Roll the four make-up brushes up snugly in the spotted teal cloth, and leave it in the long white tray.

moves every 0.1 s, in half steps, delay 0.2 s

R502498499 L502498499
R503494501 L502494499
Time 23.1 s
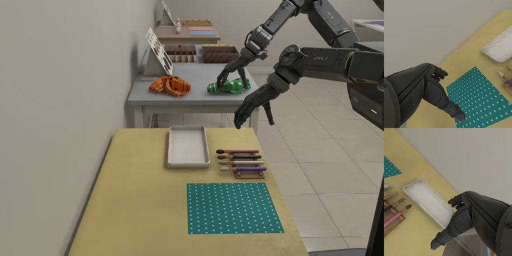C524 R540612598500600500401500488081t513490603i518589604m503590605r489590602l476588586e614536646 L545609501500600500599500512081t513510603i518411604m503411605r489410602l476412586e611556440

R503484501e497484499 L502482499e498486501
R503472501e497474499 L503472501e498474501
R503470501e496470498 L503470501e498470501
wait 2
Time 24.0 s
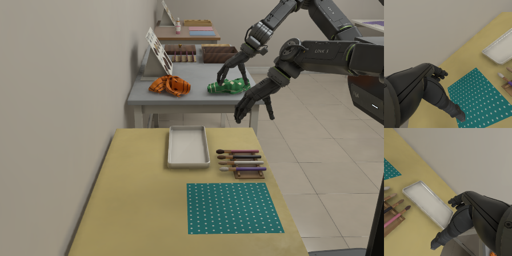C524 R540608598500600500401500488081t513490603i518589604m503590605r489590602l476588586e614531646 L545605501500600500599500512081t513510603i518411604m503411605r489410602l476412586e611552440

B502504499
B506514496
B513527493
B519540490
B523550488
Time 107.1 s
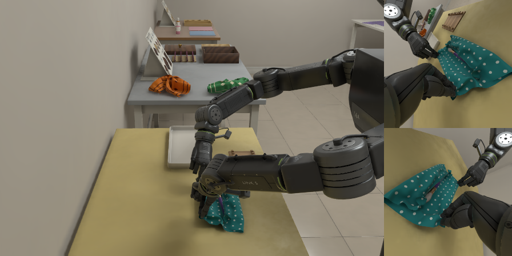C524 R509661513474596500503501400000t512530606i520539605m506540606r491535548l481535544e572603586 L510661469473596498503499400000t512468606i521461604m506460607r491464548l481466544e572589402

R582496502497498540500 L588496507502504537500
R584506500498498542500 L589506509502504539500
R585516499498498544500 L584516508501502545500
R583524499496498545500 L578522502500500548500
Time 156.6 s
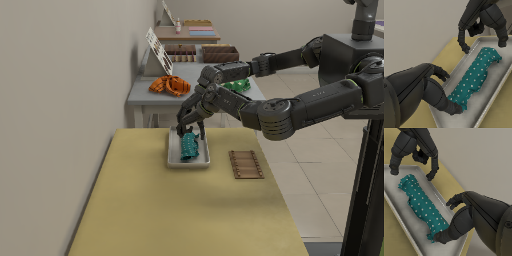C524 R501650606503600494407500463066t513500604i520579605m506578605r491534555l482533550e581607664 L502650571502600506595500469066t512500605i520421605m506421605r492466555l482468550e560603494

R542430575 L547430422e518468417
R540436569 L543436427e516456425
R535442561 L540444436e516450433
R524460541 L528462455e509454456
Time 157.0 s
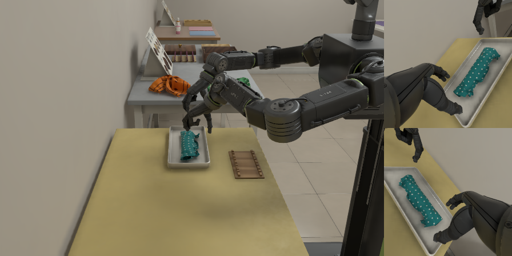C524 R507637618502600494407500463066t513500604i520579605m505578605r491534555l482533550e590599674 L509637559501600507595501469066t512500605i520421605m506421605r492466555l482468550e563597478

L517478475e505470475
Le502488492
hold
R503498501
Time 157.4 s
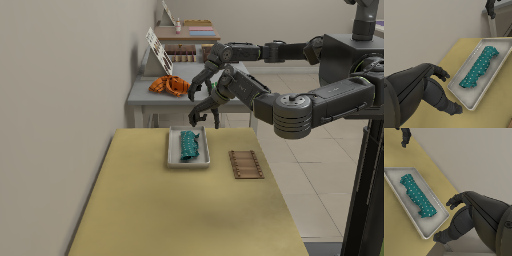C524 R511632624503600494407500463066t513500604i520579605m505578605r491534555l482533550e594596677 L513632553502600507595501469066t512500605i520421605m506421605r492466555l482468550e564592473

hold
hold
hold
hold
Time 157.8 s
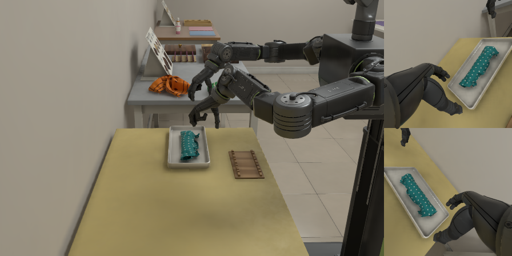C524 R511631625503600494407500463066t513500604i520579605m505578605r491534555l482533550e594596677 L513631553502600506595500469066t512500605i520421605m506421605r492466555l482468550e564592472

R502498496 L502498496
hold
hold
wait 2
R502498499
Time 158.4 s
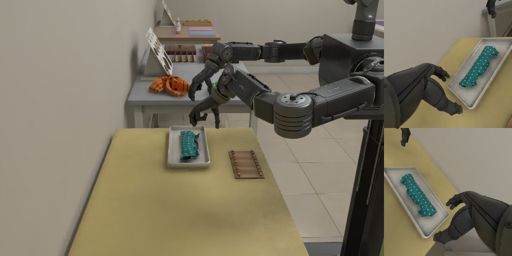C524 R511631625503600494407500463066t513500604i520579605m505578605r491534555l482533550e594596677 L513631552502600506595500469066t512500605i520421605m506421605r492466555l482468550e564592472

hold
hold
hold
hold
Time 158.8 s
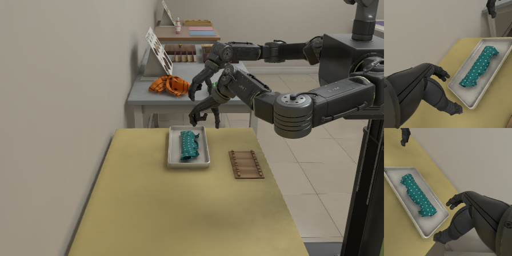C524 R511631625503600494407500463066t513500604i520579605m505578605r491534555l482533550e594596677 L513631552502600506595500469066t512500605i520421605m506421605r492466555l482468550e565592472

hold
hold
hold
hold
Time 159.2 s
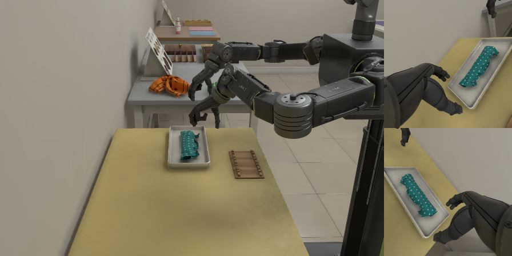C524 R511631625503600494407500463066t513500604i520579605m505578605r491534555l482533550e594596677 L513631552502600506595500469066t512500605i520421605m506421605r492466555l482468550e565592472

done
